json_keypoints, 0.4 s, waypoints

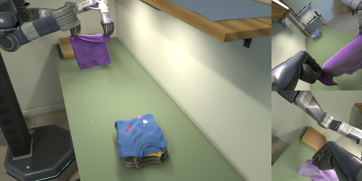R 373 113 1070, 1 10 -99, 4 99 10, 0, tips 14 39 125, 21 51 126, 4 50 125, -13 47 122, -28 48 109. L 591 114 1048, 0 -10 -99, -5 99 -10, 0, tips 15 -32 124, 21 -46 124, 4 -45 125, -13 -47 122, -28 -49 109. Base. Camera 336 -1324 1563, 26 79 -56, 95 -30 1
{"right": {"points": [372.5, 100.9, 1189.0, 372.9, 103.3, 1068.7, 373.7, 123.2, 1070.7], "thumb": [14.4, 38.7, 125.0], "index": [21.4, 51.4, 126.0], "middle": [3.8, 49.9, 125.2], "ring": [-12.7, 46.7, 121.8], "little": [-27.8, 48.4, 108.9]}, "left": {"points": [590.4, 126.6, 1167.1, 590.4, 124.2, 1046.7, 591.4, 104.3, 1048.8], "thumb": [15.2, -32.1, 123.8], "index": [21.4, -45.6, 124.0], "middle": [3.8, -45.5, 124.7], "ring": [-12.5, -47.3, 122.0], "little": [-27.8, -49.1, 109.5]}, "base": [0.0, 0.0, 0.000]}

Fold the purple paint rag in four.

{"right": {"points": [370.4, 94.5, 1177.2, 370.3, 95.7, 1056.8, 371.4, 115.6, 1058.6], "thumb": [16.9, 57.1, 118.1], "index": [20.0, 41.1, 121.9], "middle": [4.3, 45.4, 123.2], "ring": [-12.7, 47.3, 121.8], "little": [-27.7, 49.0, 108.9]}, "left": {"points": [585.9, 119.4, 1157.1, 586.1, 117.2, 1036.7, 587.0, 97.3, 1038.8], "thumb": [16.4, -46.9, 119.4], "index": [20.0, -39.3, 121.7], "middle": [4.6, -42.0, 122.8], "ring": [-12.5, -47.6, 122.0], "little": [-27.7, -49.9, 109.4]}, "base": [0.0, 0.6, 0.000]}
